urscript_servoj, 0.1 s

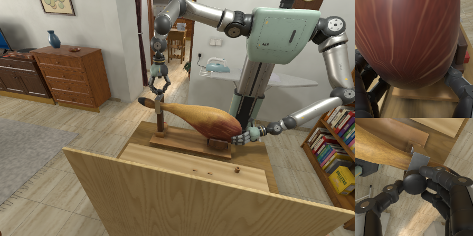R joints -36 108 22 91 -74 13 166, 446 -578 348, 0 -1 -100, 44 -90 1, 31, tips 0 -23 145, 23 17 145, 0 26 147, -23 18 146. L joints 38 25 -97 81 7 11 111, 442 -138 113, 24 -92 -31, -93 -13 -33, 83, tips 0 52 144, 23 -61 147, 0 -49 147, -23 -28 146. Torso joints 910. Base. Camera 1204 -298 746, -79 -18 -59, -25 97 4
servoj([-0.6252, 1.8848, 0.3822, 1.5901, -1.2987, 0.2324, 2.8982]) # right
rq_move(192) # right
set_thumb([0.000, -0.023, 0.145]) # right
set_index([0.023, 0.017, 0.145]) # right
set_middle([0.000, 0.026, 0.147]) # right
set_ring([-0.023, 0.018, 0.146]) # right
servoj([0.6606, 0.4422, -1.6849, 1.4203, 0.1175, 0.1856, 1.9300]) # left
rq_move(86) # left
set_thumb([0.000, 0.052, 0.144]) # left
set_index([0.023, -0.061, 0.147]) # left
set_middle([0.000, -0.049, 0.147]) # left
set_ring([-0.023, -0.028, 0.146]) # left
set_torso([0.910])
set_base([0.000, 0.000, 0.0000])

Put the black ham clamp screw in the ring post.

servoj([-0.6292, 1.8871, 0.3817, 1.5881, -1.2937, 0.2338, 2.8919]) # right
rq_move(222) # right
set_thumb([0.000, -0.020, 0.144]) # right
set_index([0.023, 0.017, 0.146]) # right
set_middle([0.000, 0.019, 0.145]) # right
servoj([0.6603, 0.4422, -1.6843, 1.4230, 0.1190, 0.1840, 1.9302]) # left
rq_move(116) # left
set_thumb([0.000, 0.041, 0.144]) # left
set_index([0.023, -0.056, 0.148]) # left
set_middle([0.000, -0.044, 0.147]) # left
set_ring([-0.023, -0.027, 0.146]) # left
set_base([0.000, 0.000, 0.0001])
